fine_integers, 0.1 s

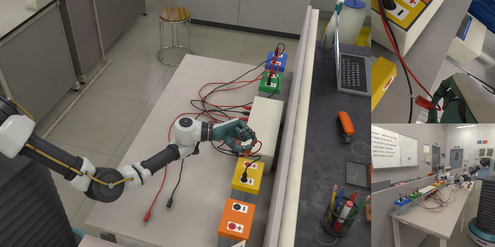R 482 -707 208, -20 -98 -8, 98 -20 8, 0, tips 17 36 106, 20 54 107, 7 45 63, -10 43 56, -22 42 51. Base. Camera -303 -917 1019, 64 37 -67, 51 -86 0
48188,-70702,20781,14489,10890,-12536,0,1710,3634,10571,1951,5384,10731,669,4530,6291,-1032,4280,5570,-2205,4208,5058,0,0,0

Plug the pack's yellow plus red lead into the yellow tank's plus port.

48118,-70602,19482,14183,10022,-12983,0,1778,4108,10349,1968,5067,10542,671,4497,6280,-1007,4220,5601,-2151,4165,5090,15,1,0
